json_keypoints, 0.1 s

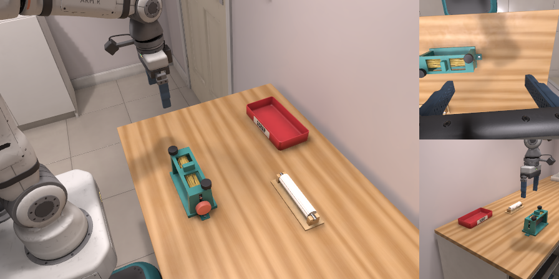R 407 137 263, 0 0 -100, 0 100 0, 110. Base. Camera 258 -594 750, 26 69 -68, 91 -41 -7
{"arm": {"points": [407.2, 136.7, 382.7, 407.2, 71.7, 262.7, 407.2, 201.7, 262.7]}, "base": [0.0, 0.0, 0.000]}

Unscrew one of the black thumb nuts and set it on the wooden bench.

{"arm": {"points": [399.2, 133.0, 379.3, 403.1, 67.8, 259.4, 409.9, 197.6, 259.5]}, "base": [0.1, 0.0, 0.000]}
